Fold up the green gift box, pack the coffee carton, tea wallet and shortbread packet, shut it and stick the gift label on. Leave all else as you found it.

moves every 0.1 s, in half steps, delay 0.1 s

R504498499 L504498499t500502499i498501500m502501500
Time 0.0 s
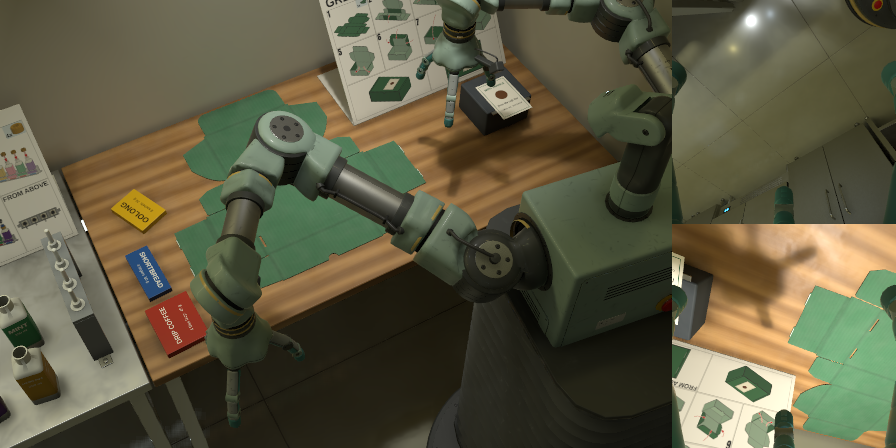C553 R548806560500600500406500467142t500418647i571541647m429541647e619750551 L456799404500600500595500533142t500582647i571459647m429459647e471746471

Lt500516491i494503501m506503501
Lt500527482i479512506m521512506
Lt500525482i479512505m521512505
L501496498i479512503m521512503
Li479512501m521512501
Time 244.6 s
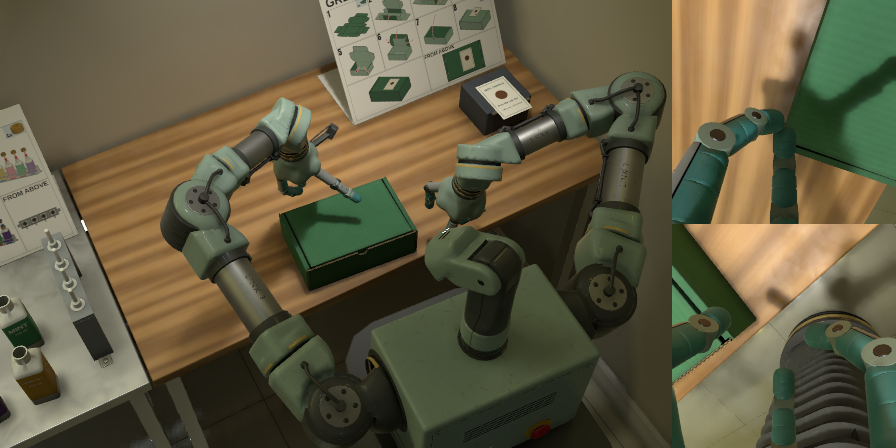C553 R548837508483595526565530431051t500452647i523513647m478513646e629769504 L471832523503598521593504464074t500618621i508496647m493496647e438760449

R596512626534514526500t500512500e636552426
R596512626534514526500t500513500e622554421
R596512626536514526500e602556424
R596512626536514526500t500507497i490494496m510494496e583552429
R596510626536514528500t500504500i500499500m500500501e570540434
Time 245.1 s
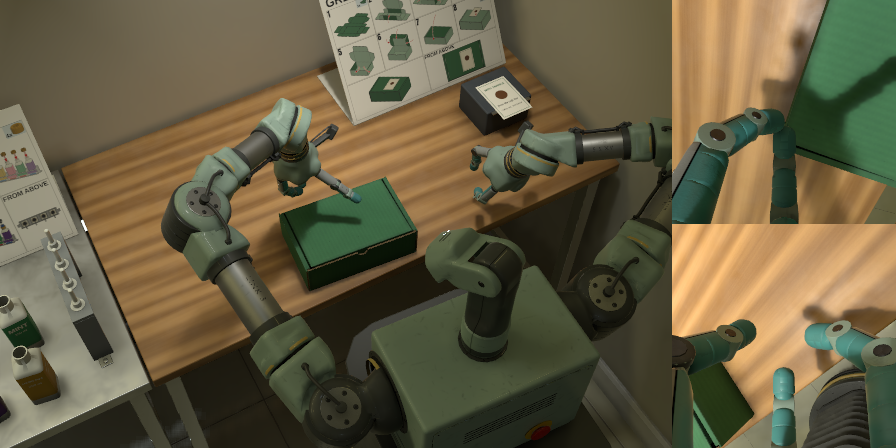C553 R566840533470583548551556435039t500469647i523513647m478513646e651779490 L472832523503598521593504464074t500618621i508496647m493496647e438760449

R596514626536514528500t500507498i493496497m506497498
R595512626536514528500t500513496i487493494m512493494
R593512629534514528500t500500501i504503502m496502501
R589510622532512527500
R563508583523508519500m490506504
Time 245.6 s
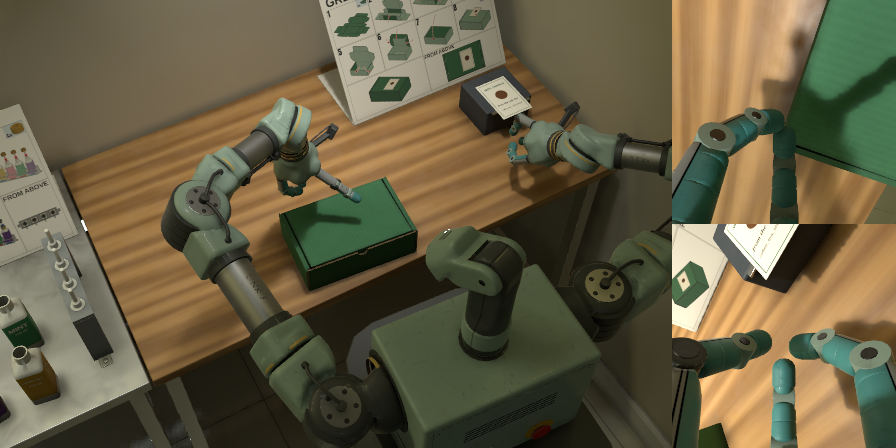C553 R587843562462561570531580448016t500481644i512507643m488507643e662787479 L472832523503598521593505464074t500618621i508496647m493496647e438760449

R531502540
Rt500499500i502501500
hold
hold
hold
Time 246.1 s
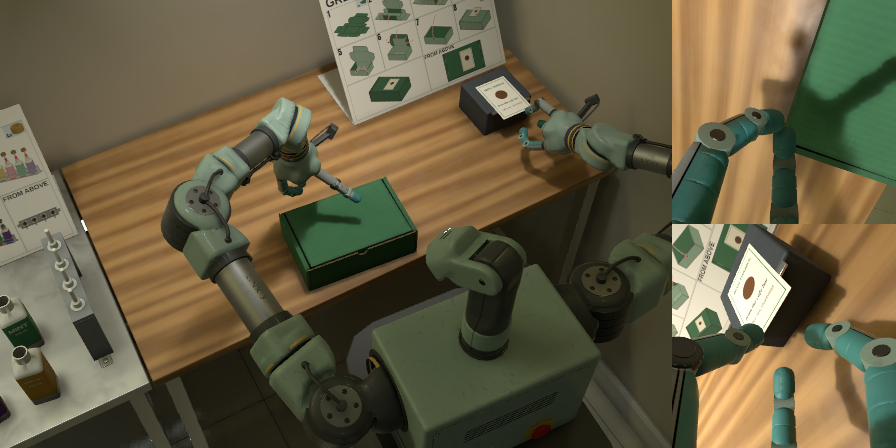C553 R595844573460550577523587456036t500474647i522513647m478513646e663789478 L471832523503598521593505464074t500618621i508496647m493496647e438760449

hold
hold
R496496499
hold
hold
hold
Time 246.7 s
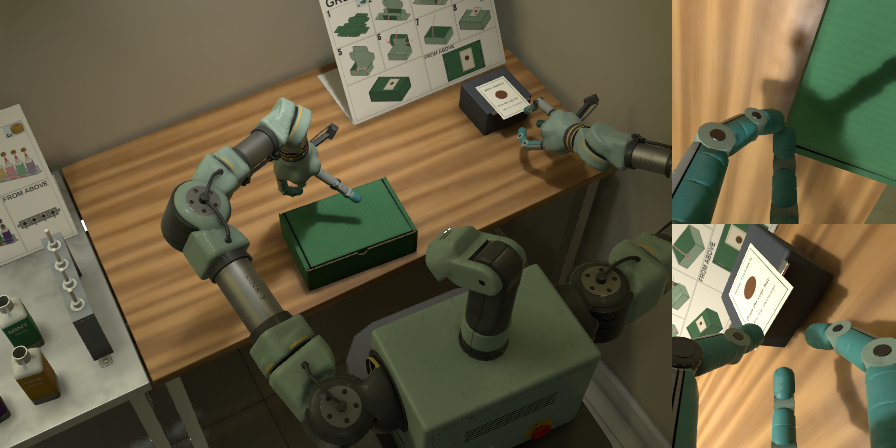C553 R594844573460550577523587456036t500474647i523513647m478513646e662789478 L472832523503598521593505464074t500618621i508496647m493496647e438760449

hold
R489504515
R479512532
R472516544
R472512544e462522539
R476504541e465524534
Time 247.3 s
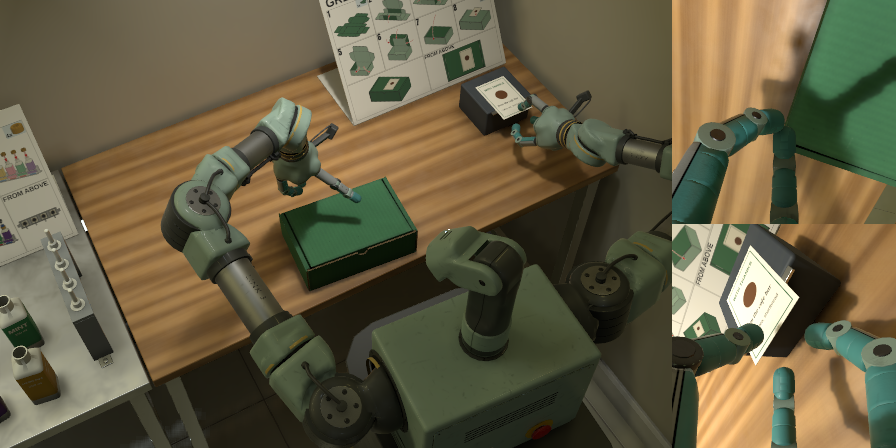C553 R591846580460550577523587456036t500474647i523513647m478513646e657791484 L471832523503598521593504464074t500618621i508496647m493496647e438760449

R478500535e467522531
R485496522
hold
hold
hold
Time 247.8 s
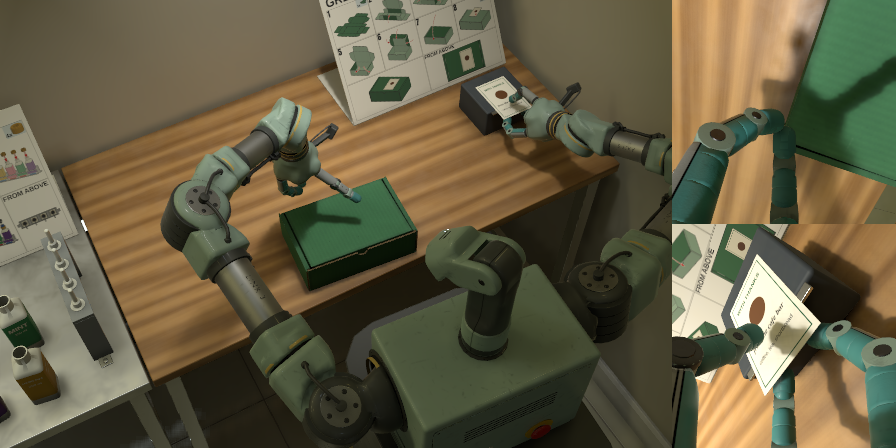C553 R588847585460550577523587456036t500474647i523513647m478513646e654794487 L472832523503598521593505464074t500618621i508496647m493496647e438760449

R500496498
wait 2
Rt500505500i495497500m504498500
hold
Rt500505500i495497500m504498500
Rt500505500i495497500m504497500
Rt500505500i495497500m504497500
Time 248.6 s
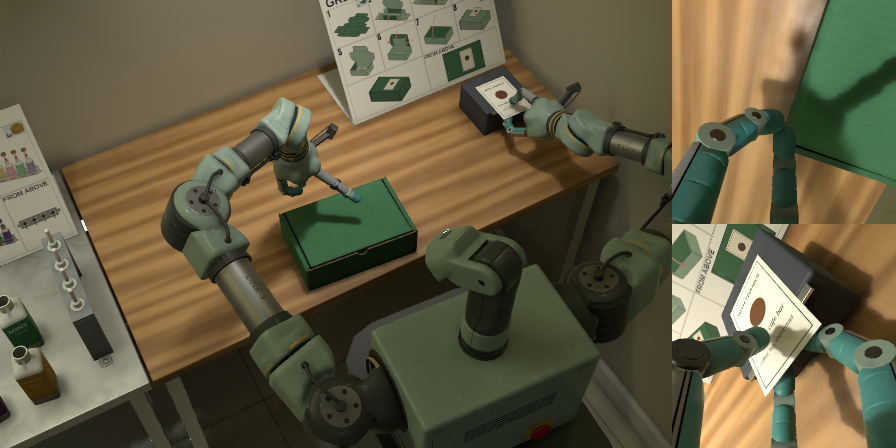C553 R588847585460550577523587456024t500481647i517510647m482510647e654794488 L471832523503598521593505464074t500618621i508496647m493496647e438760449

Rt500505500i495497500m504497500
Rt500505500i495497500m504498500
Rt500505500i495497500m505498500
Rt500505500i495497500m505498500
Rt500505500i495497500m505497500
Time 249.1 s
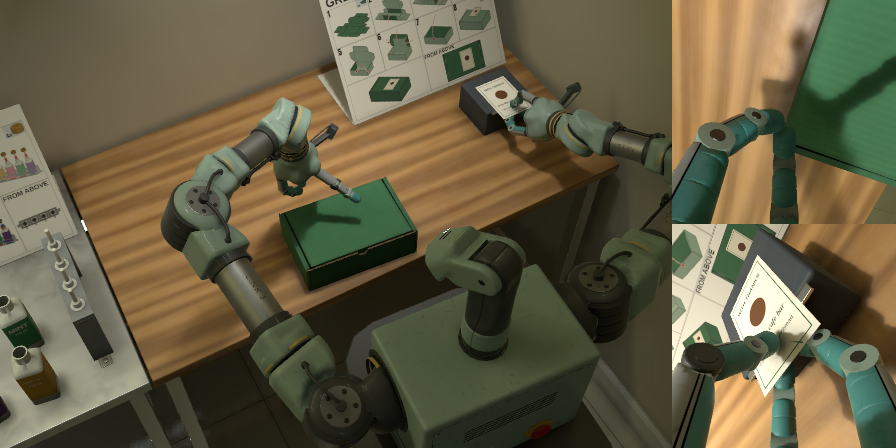C553 R588847585460550577523587456009t500488647i510506647m489507647e654794488 L472832523503598521593505464074t500618621i508496647m493496647e438760449

Rt500501500i494497499m505497500
Ri497498499m505497499
Ri499499499m506496499
Rt500510496i490493494m510494494
Rt500518491i480488486m518489486
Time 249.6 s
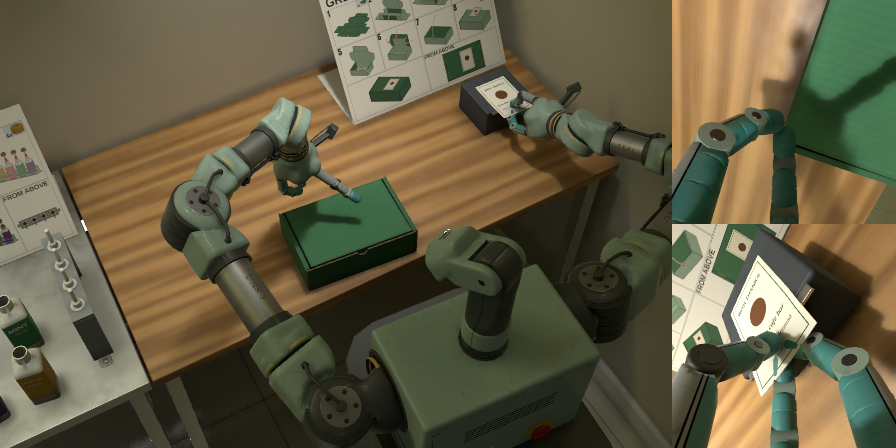C553 R588847585460550577523587456003t500489647i507504647m493504647e654794488 L472832523503598521593505464074t500618621i508496647m493496647e438760449

Rt500523486i473484478m525486479
hold
Rm523487480
Ri475486479
hold
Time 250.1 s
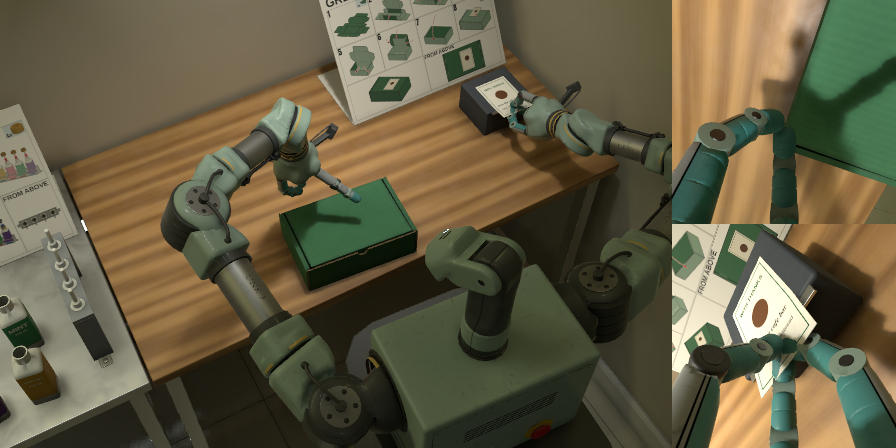C553 R588846585460549577523587456000t500491646i505503646m495503646e654794488 L471832523503598521593505464074t500618621i508496647m493496647e438760449

hold
R499498494
hold
hold
hold
hold
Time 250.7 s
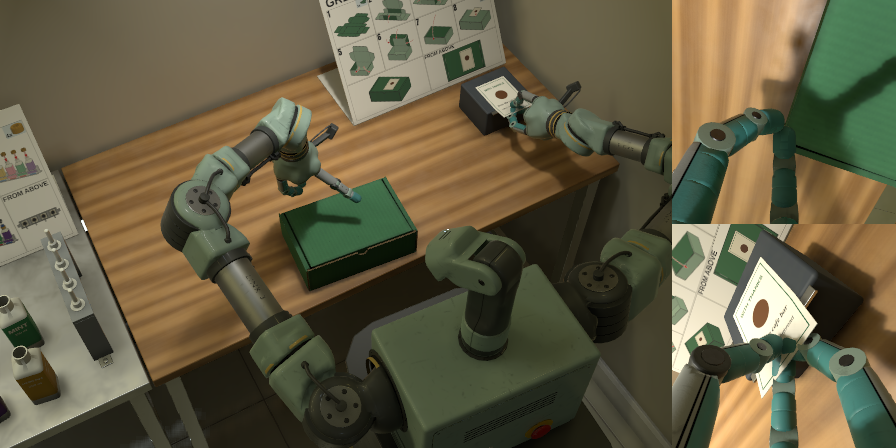C553 R588846585460550577523587456000t500491646i505503646m495503646e654794488 L472832523503598521593505464074t500618621i508496647m493496647e438760449

R501490489
R506476482
R511456472
R519434460
R520418458
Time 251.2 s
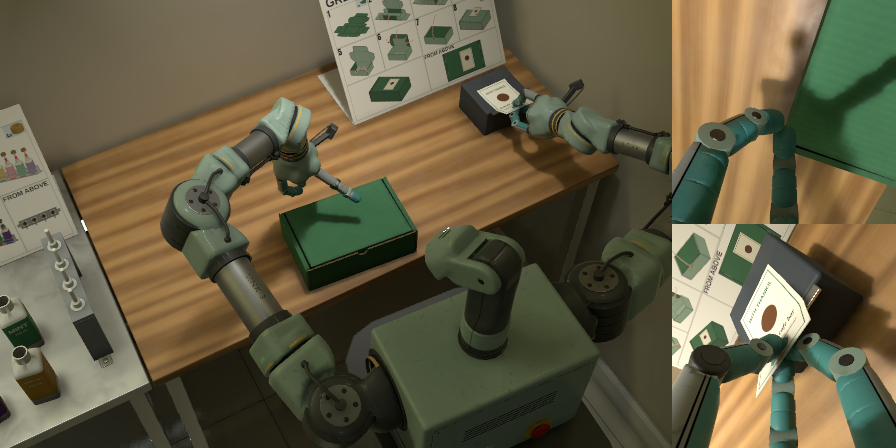C553 R589842583460550577523587456000t500491646i505502646m495502645e656792486 L471832523503598521593504464074t500618621i508496647m493496647e438760449

R518414458
R514428465
R507456480
L500498498
hold
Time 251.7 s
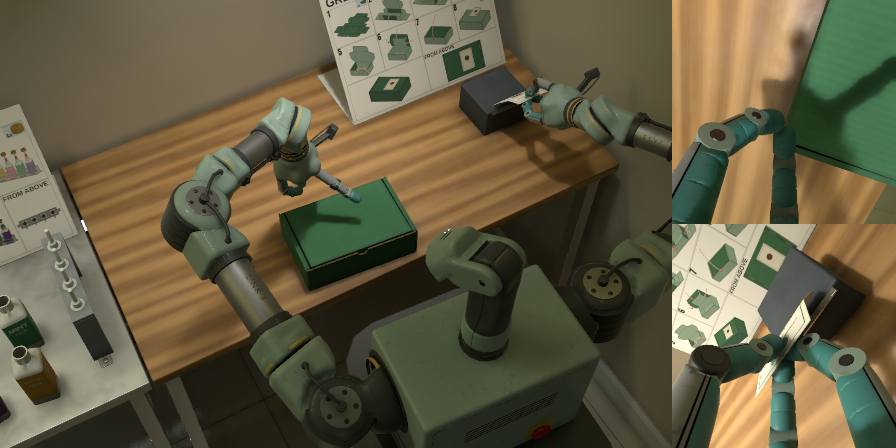C553 R592828576460550577523587456000t500491646i505502646m495502645e662787479 L472832523503598521593505464074t500618621i508496647m493496647e438760449

R499496496
hold
R494494491 L499496496500496500500
R460482467498502499500 L501496496497476495500
R422470439495502497500 L503494495491454488500
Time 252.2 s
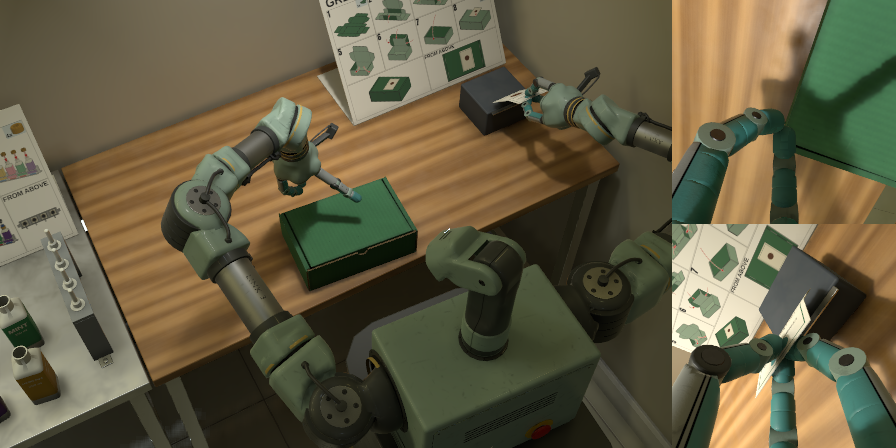C553 R591827575460550577523586455000t500491646i505502646m495502645e662787479 L472832523503598520595504468074t500618621i508496647m493496647e438760449

R392460418495502497500e472490536 L503494495487436483500
R382458411495502497500e460484543 L503494495486430479500
R380456409493504498500e447480557 L503492495486428479500
R381458409493504496500e436472564 L505492495486428479500
R381456409493504496500e421468572 L503492497485428481500
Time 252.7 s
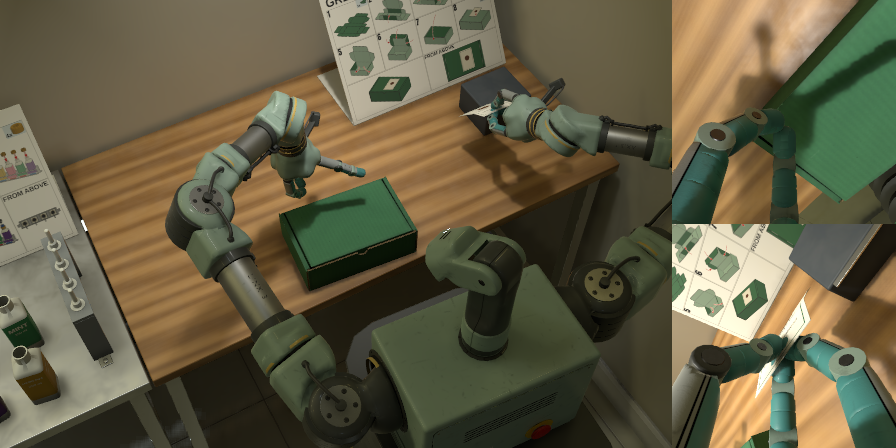C553 R567819557463555575524584451000t500491646i505502646m495502645e654783488 L473831522509599513598489517074t500618621i508496647m493496647e439761450

R384460410493502496500 L503494495485430481500
R392468416493502498500e400446569 L503492495487436483500
R401480422493502498500e393414558 L503494495490442484500
R404490426495502497500e382390549 L503494495490444484500
R399502421495502495500e356374541 L502496493487440483500
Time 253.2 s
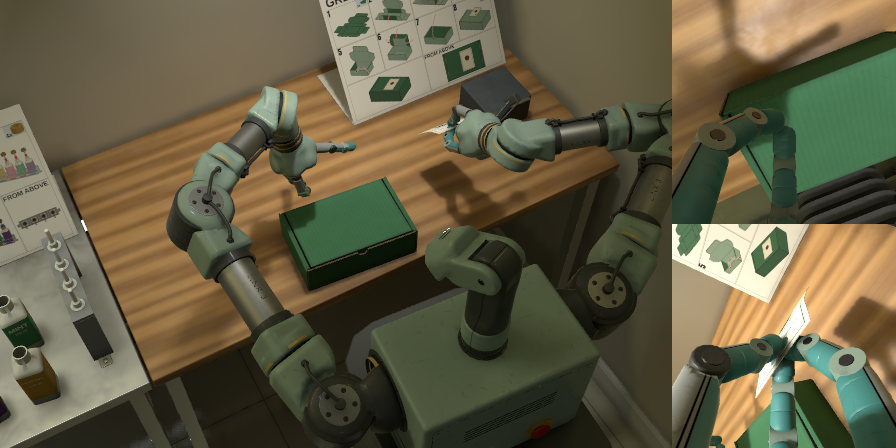C553 R544814540465559573524581446000t500491646i505502646m495502645e634769501 L474830522516598509577481561074t500618621i508496647m493496647e439763451

R392512416493504496500e330390536 L502494493487434483500
R386518410493504496500e316420531 L503492495487430481500
R381522409493504496500e312454524 L503492495487430481500
R381524407493502496500e315476512 L504494493486430479500
R379524405493502496500 L504494493484428479500
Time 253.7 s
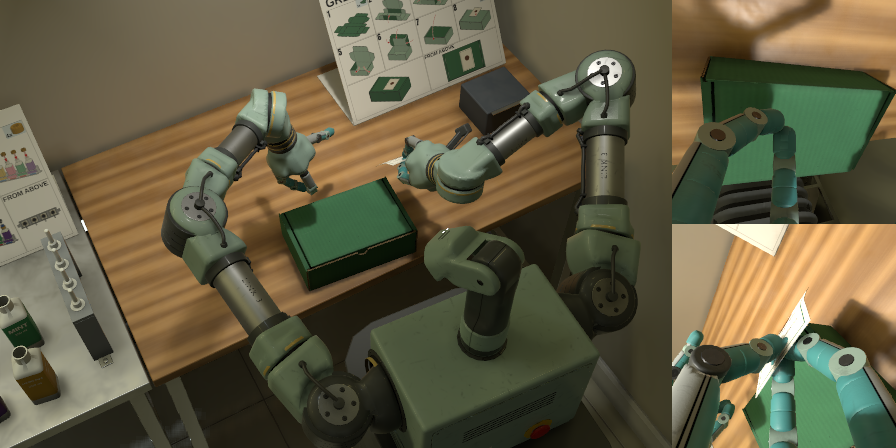C553 R522818524468563571525578443000t500491646i505502646m495502645e604753507 L474829521524596510539481590074t500618621i508496647m493496647e437764450

R380524405493502496500 L504494493484428479500
R393520414493502498500 L505492495487436483500
R429512442 L505494495491456490500
R467504469 L503496497497478495500
hold
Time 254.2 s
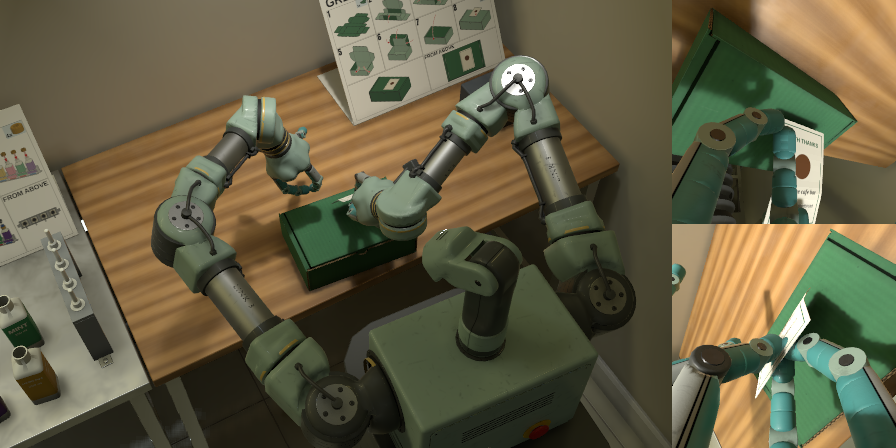C553 R500822507471567569526575439000t500491646i505502646m495502645e569752505 L475828521531594513494488599074t500618621i508496647m493496647e433766447

hold
hold
R502498500
hold
hold
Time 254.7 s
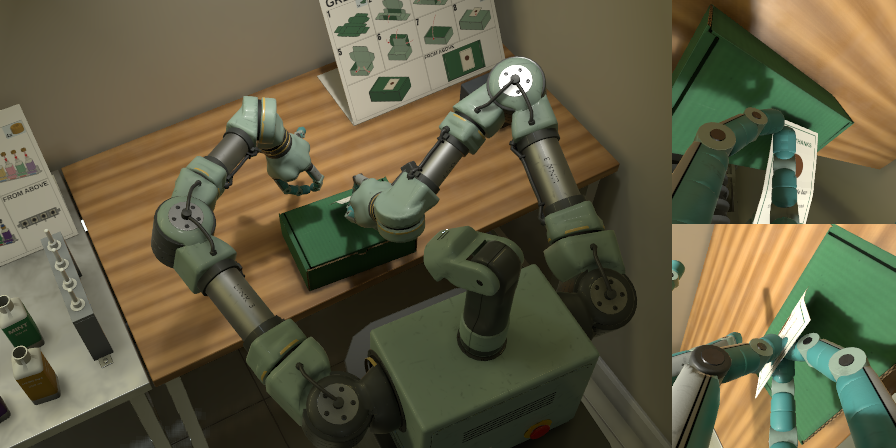C553 R500823507471567569526574439000t500491646i505502646m495502645e567753505 L475828521531594514493488599074t500618621i508496647m493496647e432766447

R504498499
hold
hold
R502498500
R502498500
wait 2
R501512498e494504500 L515504500
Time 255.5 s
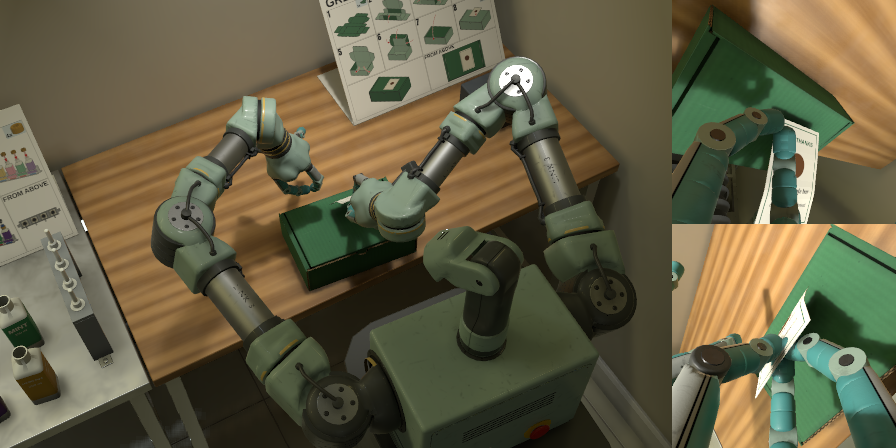C553 R500823507471567569526574439000t500491646i505502646m495502645e568753505 L475828521531594514493488599074t500618621i508496647m493496647e432766447

R501532498500502500500e483506498 L532512502
R503546495e475514498 L547522506
R506550492e475524500 L551526507
R507546488e478524502 L552526509500502500500
R508544483e475516498 L554526509
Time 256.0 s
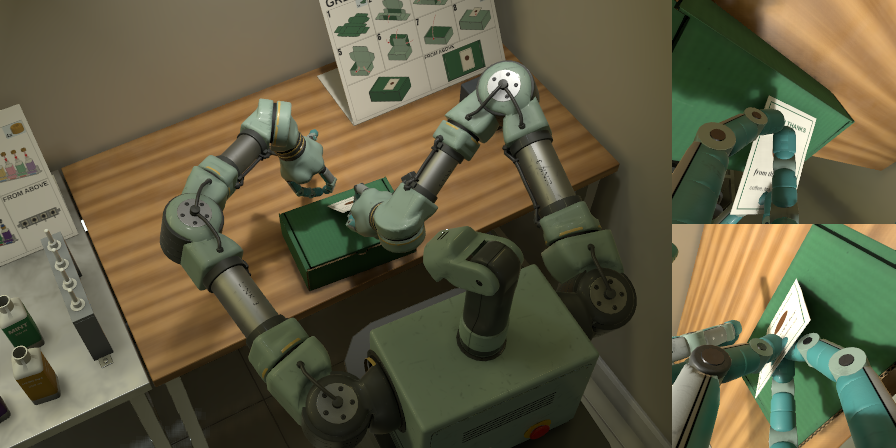C553 R501830507471567569526575438000t500491646i505502646m495502645e564754504 L482832522531594513493488599074t500618621i508496647m493496647e435768449

R508538482e468502490 L554526509
R508536483e463494483 L553526507
R507526486e471492485 L540528504
L524528498
L511530493
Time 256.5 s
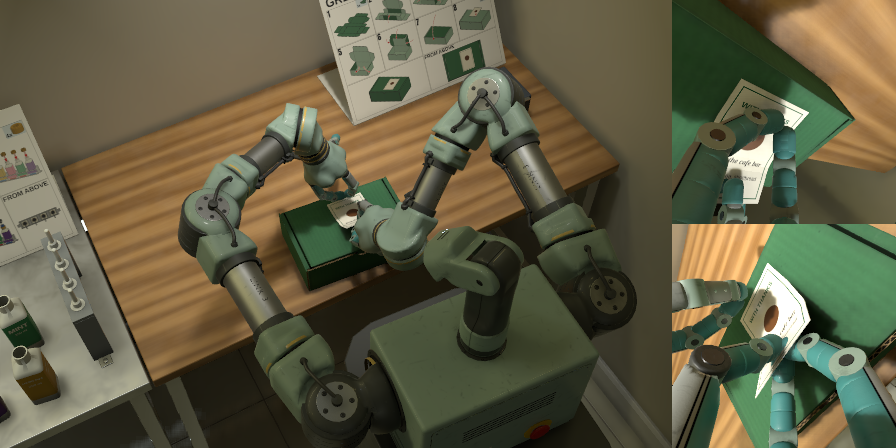C553 R502839504471567569525575438000t500491646i505502646m495502645e556754501 L493839524532594513494488599074t500618621i508496647m493496647e441773455

L506528492
L504520493
L503512495
Li502498501
L503506497i503496503m502499499
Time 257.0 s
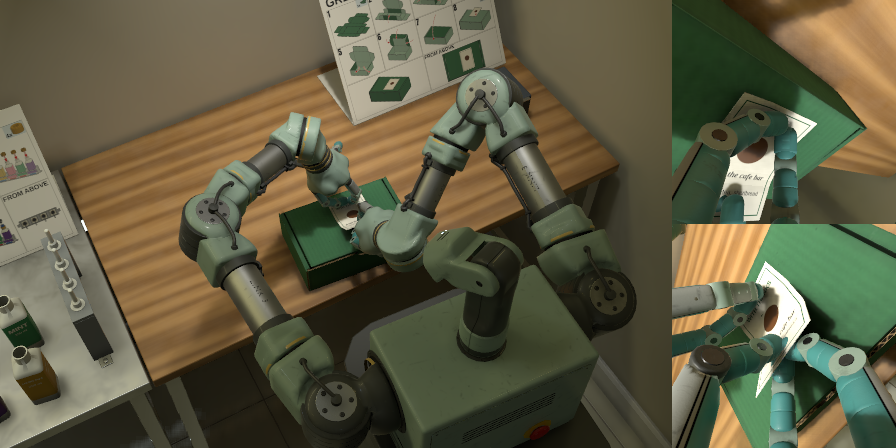C553 R502839503471567569525575438000t500491646i505502646m495502645e556754501 L493843523532594514494488599072t500618621i505498645m492497647e441775455

Li505494503m503498498
Li506492504m504497497
Rt500499497 Li508490505m503498498
Rt500493498 Li510489506m501500500
Rt500493498 Li510489506
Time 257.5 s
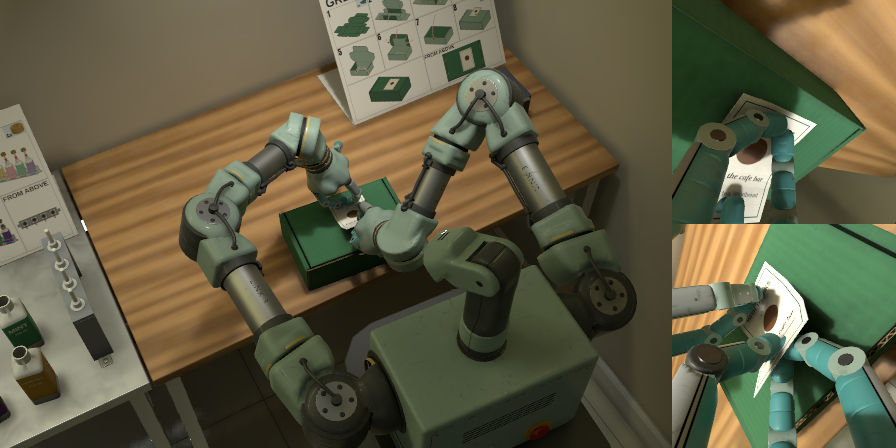C553 R502839503471567569526574438002t500485646i505497644m495498644e556754501 L493843523532594514494488599073t500618621i505497645m492494646e441775455

Rt500492498m523492483 Li510489506
Rt500492498 Li511489507m501501500
Rt500491498
Rt500494501
Rt500498503 Li513488506
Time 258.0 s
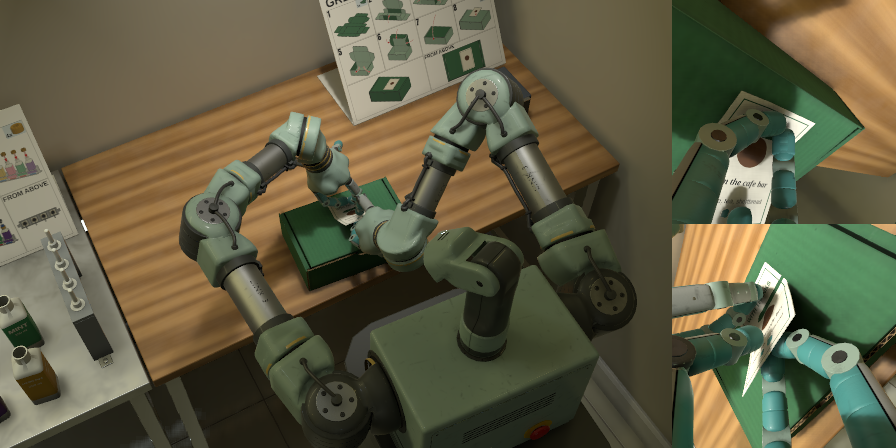C553 R502839504471567569526574438014t500473643i504493643m495493642e556754501 L493842524532594514494487599074t500618621i506497646m492495647e441775455

Rt500501503 Li514487506
Li515487506
Li515487507
hold
Li514488507
hold
Li513489506
R504498491498500499500
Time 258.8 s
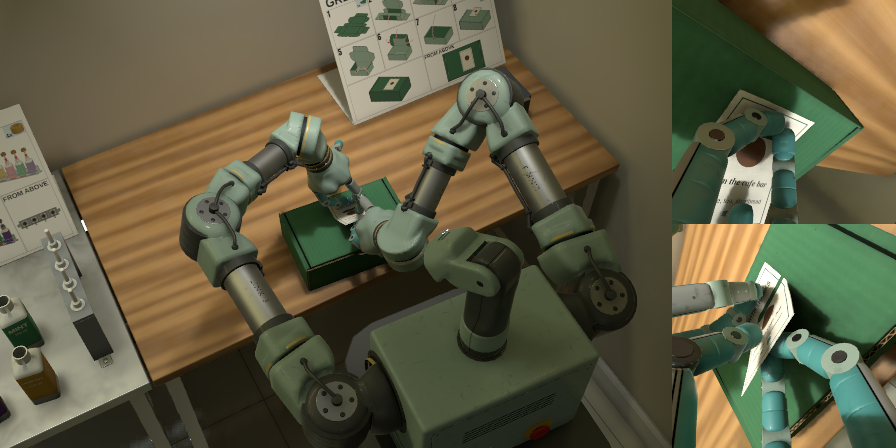C553 R502839504471567569526574438014t500473647i504492643m494493642e556754501 L494842524532594514494487599074t500618621i507496646m492495647e441775455

R509496477493500496500 Li512489506
R515494463486500493500 Li512490506
R519492454479500491500 Li512492506
R523488446470500489500 Li514498506
R525486444463500485500 Li515502505
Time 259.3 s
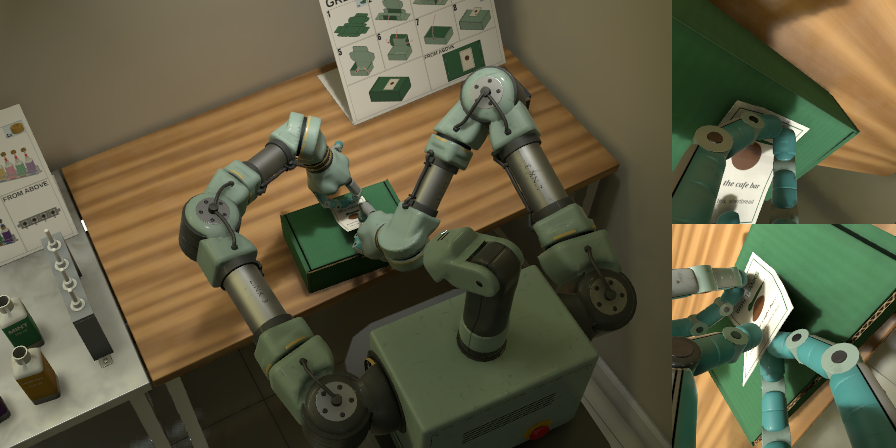C553 R504839497474574562528568432014t500473647i504492642m494493642e557754502 L494842523532594514494488599075t500618621i505492646m491495647e441775455

R521490453468500488500 Li516505505
Li516507505
R505498488491500496500 Li516508504
Li514502505
Li513495506
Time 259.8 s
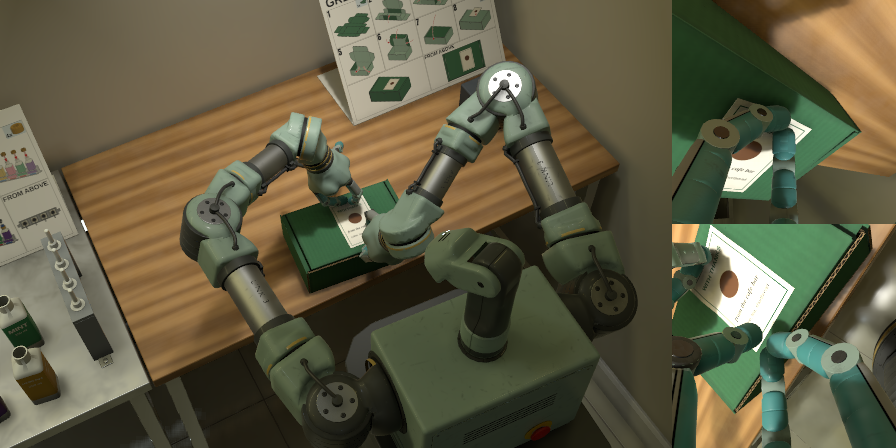C553 R507838490480585549532553422014t500473647i504492642m494493642e563754504 L494843523532594513494488599074t500618621i508503646m492495647e441775455

Li511488507
R500490502t500504500i499506498m499507499 L497500497i510482507
R498470509495500497500t500501500i520520504m480517504 L490480492i510476506
R494456516486498493500i520519504m480516504 L473460484i508476505
R487462530472498489500i516514504m486514504 L439448472500502500500i507479503
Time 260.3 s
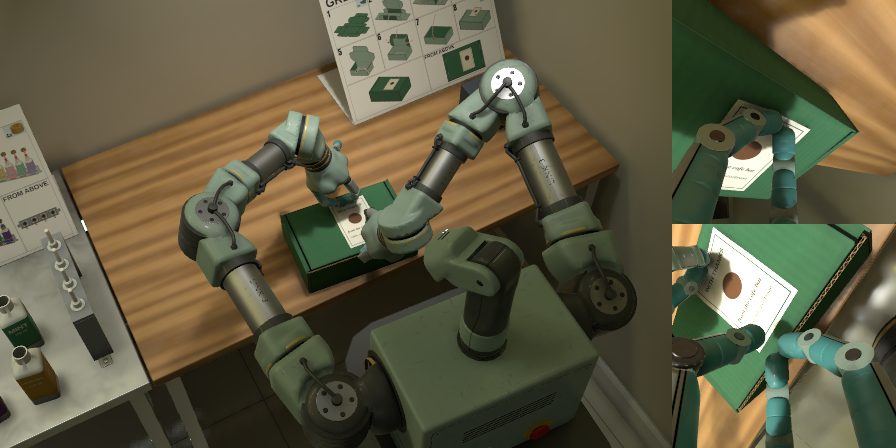C553 R507835491481586547533551421020t500475647i513504644m485503644e564753504 L493841523532594513494488599078t500618621i509489649m492495647e440774454

R481482540463496483500 L410444463500502500500i501497499
R478498549456496480500 L390446456500504500500i495513497
R474502552453496479500m500501500 L385450455i494518497
R474504552452496481500 L385450453498504500500i495514497
R473508555456496482500i499500500m501500500 L398456458
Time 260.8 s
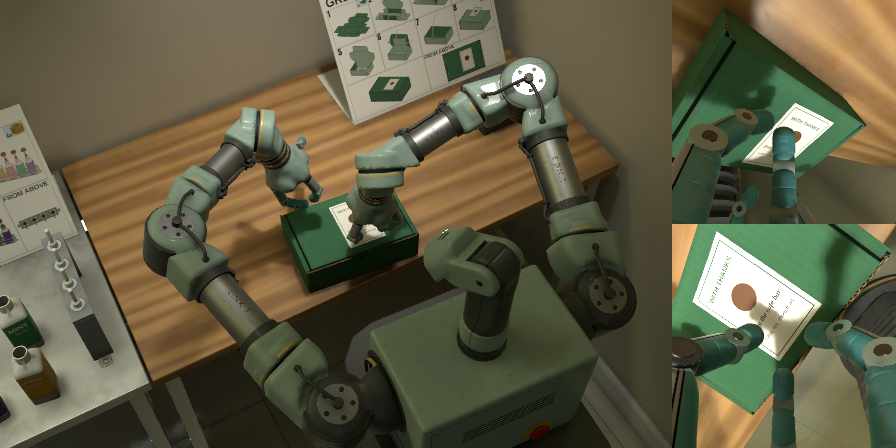C553 R503833500492598520540522411037t500474647i523513647m476513647e572755507 L472830516532594513496488599077t500618621i509491648m492495647e429768444

R468518568 L433468472
R464530584486498495500 L469484485
R458538593
R463540588 L501496498500500500500
R476538558
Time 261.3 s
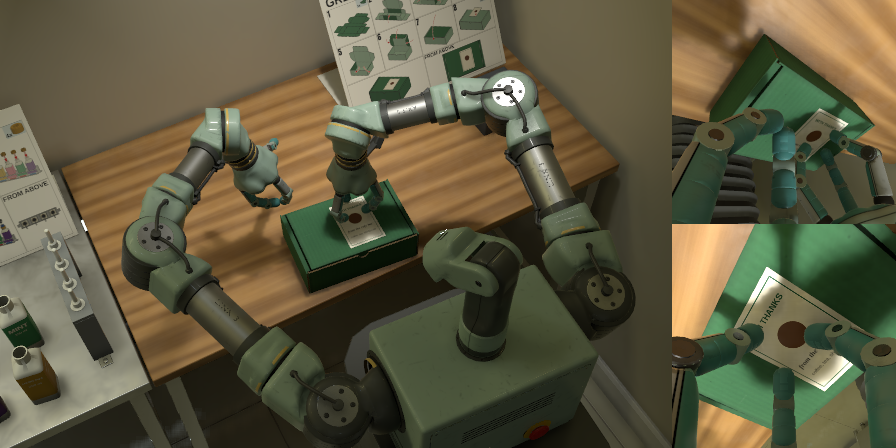C553 R495840518499600503542503409036t500474647i522513647m477513647e564765508 L461826511532594512497488599075t500618621i508495647m492495647e423765436

R489530528
hold
R502506500
R504494499
R506486492
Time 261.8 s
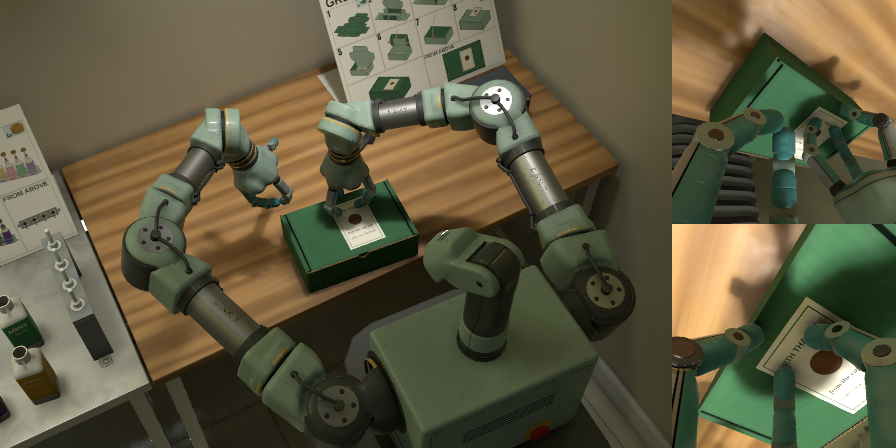C553 R493843521498600503542504409036t500474647i522513646m478513646e562768508 L461826511532594512497488599075t500618621i508495647m492495647e422765436

R517486471i501500500
R523492453
R523506459 L503496497
R512516476
hold
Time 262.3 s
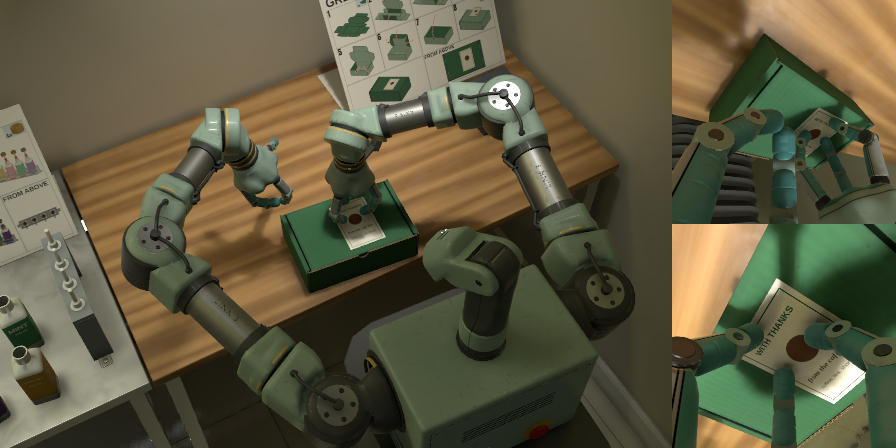C553 R496843515498600504542504409036t500474647i523513646m477513647e566767508 L461826511532594512497488599075t500618621i508495647m492495647e422765436

R501504498
R502492500
R506484492
R517484471
R523492453
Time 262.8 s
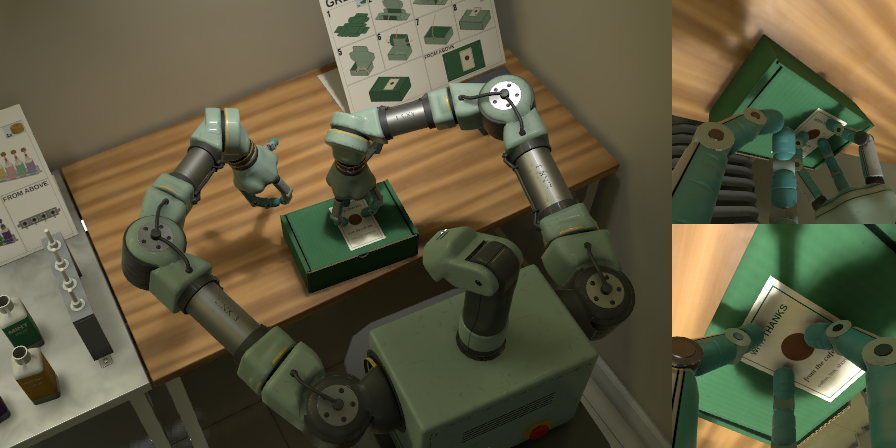C553 R497842514498600504542504409036t500474647i523513646m477513647e566766508 L461826512532594512497488599075t500618621i508495647m492495647e423765436

R521508460
R511516477
R504516493
R501504498
R502492500
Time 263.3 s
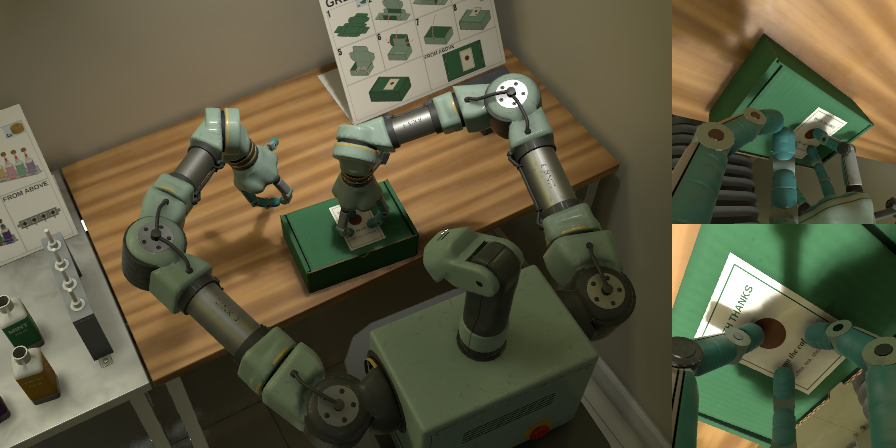C553 R499844509498600504542504409036t500474647i523513646m478513646e568766509 L461826511532594512497488599075t500618621i508495647m492495647e423765436

R506484492
R515484471
R523492455e508488500
R521508460
R513516478
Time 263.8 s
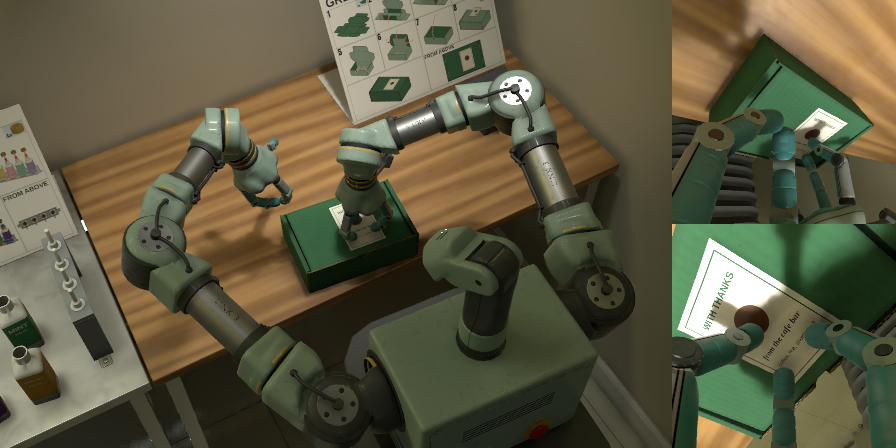C553 R501842504498600504542504409036t500474647i523513646m477513647e570764509 L461826511532594512497488599075t500618621i508495647m492495647e423765436

R504514493
R502504500
R502492500
R502484500
hold
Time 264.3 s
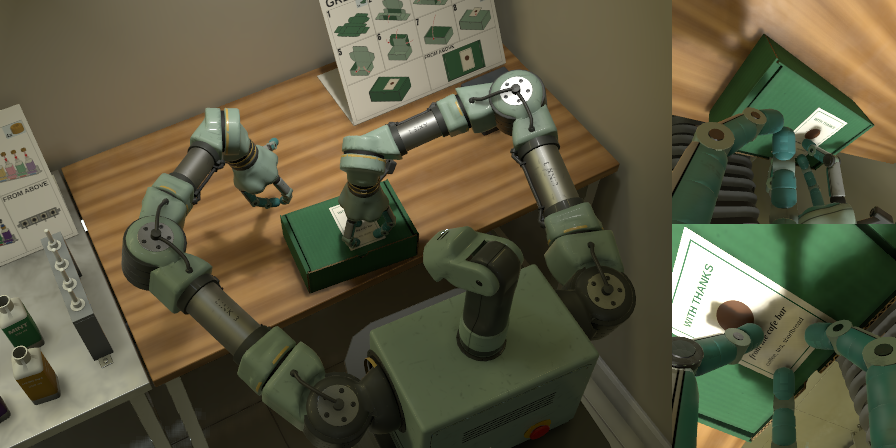C553 R502843503498600504542504409036t500474647i523513646m477513647e570764509 L461826511532594512497488599075t500618621i508495647m492495647e423765436

R501488498
hold
hold
hold
R514458498t500498500i501501500m499501500 L500462485499500502500
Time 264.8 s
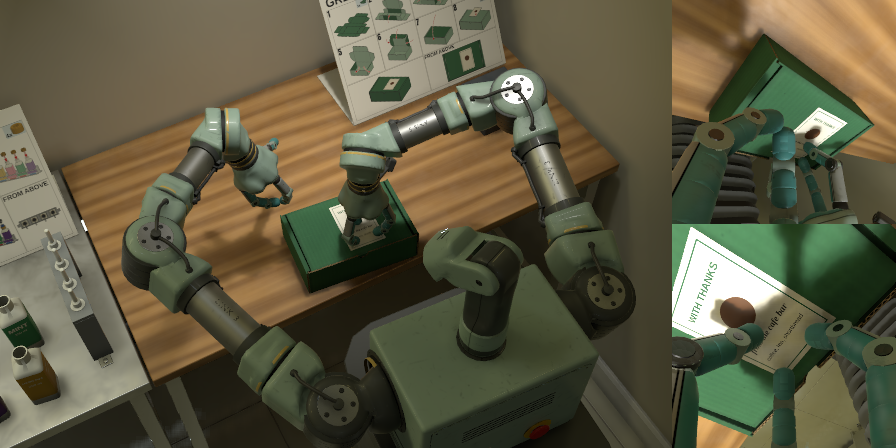C553 R502842503498600504542504409037t500474647i523513646m477513647e570763509 L461826511532594512497488599075t500618621i508495647m492495647e423765436

R530422496500496500500t500490500i508505500m491505500 L502430467497498505500
R564412494500492500500t500482500i516509500m484509500 L500428430497496511500
R598430487498488499500t500476500i521512500m479512500 L502454396494494516500
R618450486498486499500t500475500i523513500m477513500 L499482376490492519500
R625458486498486499500t500474500i524514500m476514500 L500492372490492519500e471464427
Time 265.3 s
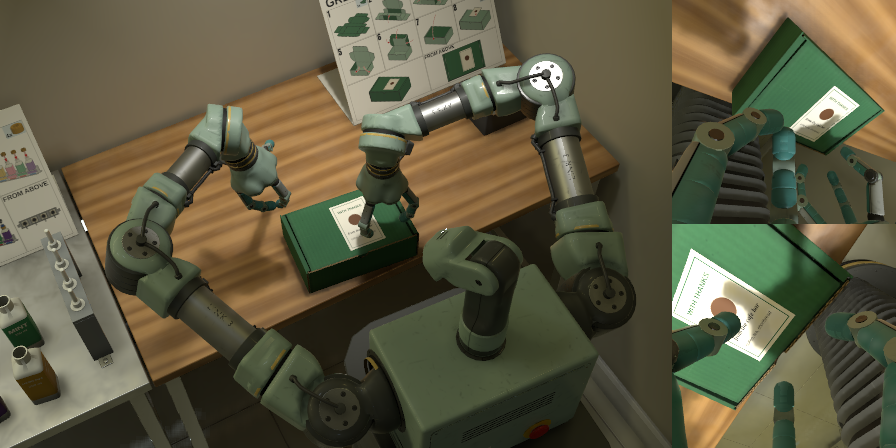C553 R516828501498600503547504412087t500448647i544525647m456525647e585754508 L460816496524597510494491599075t500618621i508496647m492495647e418756426

R627462488498484499500t500474500i524514500m476514500 L498498372488492519500
R628462485497484497500t500480500i519511499m481511499 L498498370488492519500
R628462485497484497500t500490500 L497498369488490519500
R628462485497486497500t500494499 L497496369491492521500
R628464485497486497500t500497499 L499498368491492521500
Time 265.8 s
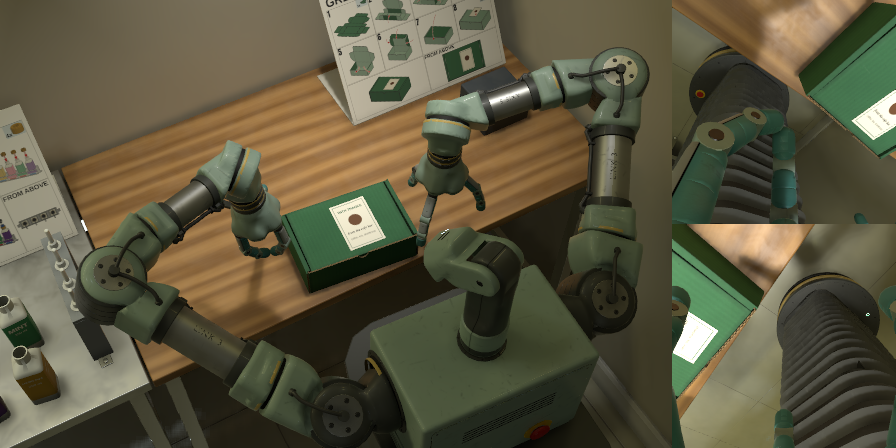C553 R543820498499600502557502418142t500419647i570540646m429541647e613750504 L459816469509599505489496599075t500618621i508496647m492495647e412750409

R620466486497486497500t500499499 L499498376490492519500
R584476489498490499500 L500498413491494513500
R544486493 L499498455
R514494497500498498500
R502498500 L498500499498500500500
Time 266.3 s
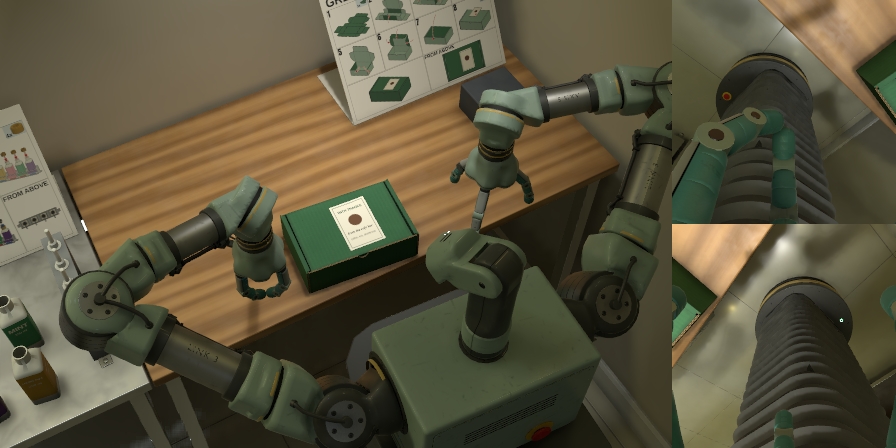C553 R559816496499600500562501422142t500418646i571541646m429541646e629750497 L458816452500600501485500599075t500618621i508496647m492495647e410748401

hold
R500498498
hold
hold
hold
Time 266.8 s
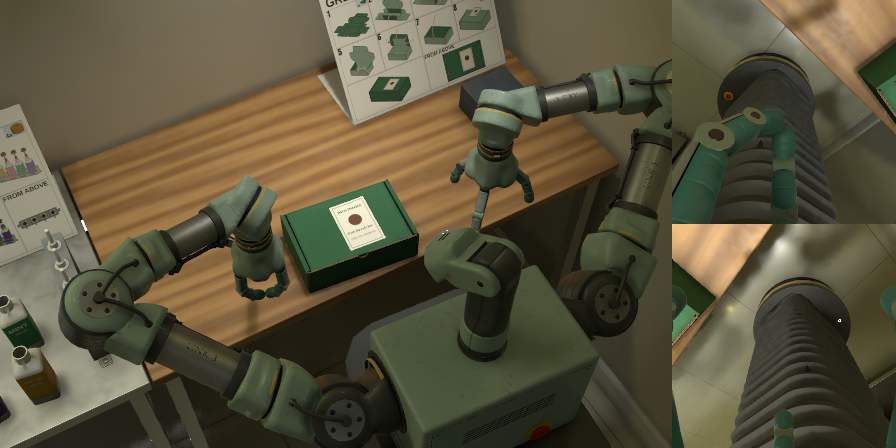C553 R559816496500600500562500422142t500418646i571541646m429541646e629750497 L458816452500600500485500599075t500618621i508496647m492495647e411748401

hold
hold
L501498498
hold
hold
